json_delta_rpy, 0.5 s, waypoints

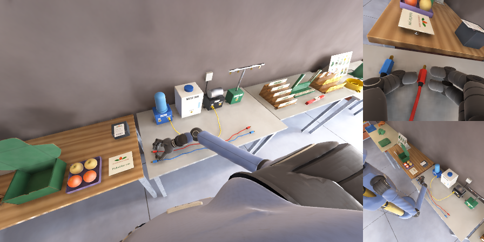R 620 -38 15, 31 74 -60, 95 -19 26, 22, tips 0 -23 158, 15 22 160, -15 22 160. Base. Head -24 49. Camera 124 -37 889, 60 -26 -76, -41 -91 0

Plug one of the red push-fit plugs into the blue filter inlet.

{"arm": {"position": {"x": 0.0, "y": -0.2, "z": -0.5}, "grip": 0.07, "thumb": {"thumb_x": 0.0, "thumb_y": 5.5, "thumb_z": 0.0}, "index": {"index_x": 0.0, "index_y": -6.7, "index_z": 0.1}, "middle": {"middle_x": 0.0, "middle_y": -6.8, "middle_z": 0.0}}, "base": {"forward": 0.1, "left": 0.0, "turn_left": 0.0}}
